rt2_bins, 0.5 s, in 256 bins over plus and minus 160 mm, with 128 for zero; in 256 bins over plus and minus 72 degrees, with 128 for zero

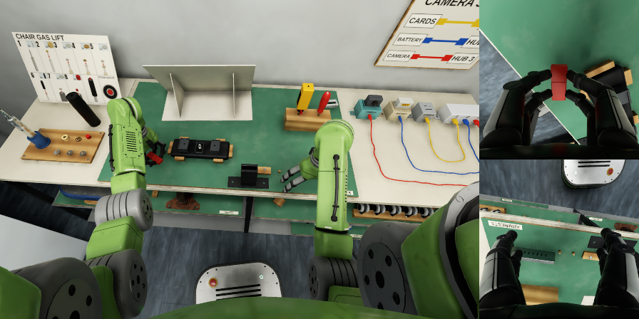R 379 -258 142, 0 0 -100, 0 100 0, 126, tips 18 -74 147, 18 74 147, -18 74 147, -18 -74 147. L 575 276 77, 0 0 -100, 76 -65 0, 20, tips 18 17 146, 18 -18 146, -18 -18 146, -18 18 146. Base. Camera 99 -6 817, 50 -5 -86, -10 -99 0

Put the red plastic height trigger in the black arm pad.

0 128 128 128 128 128 128 0 128 128 128 128 128 128 128 128 128 128 128 128 143 47 152 128 128 68 246 128 128 128 128 128 128 128 128 128 128 128 128 128 128 128
